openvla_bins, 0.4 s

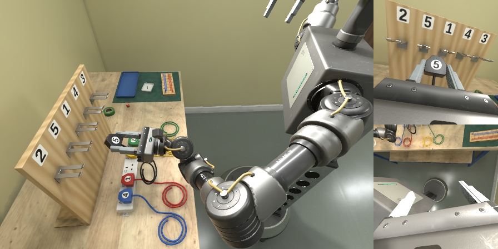R 365 -435 738, -38 80 47, -38 -59 71, 110. L -222 55 588, -99 -10 -6, 3 -72 69, 49. Camera 739, 3 -69 -72

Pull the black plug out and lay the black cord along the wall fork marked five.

128 128 128 128 128 128 255 130 117 90 128 81 153 82
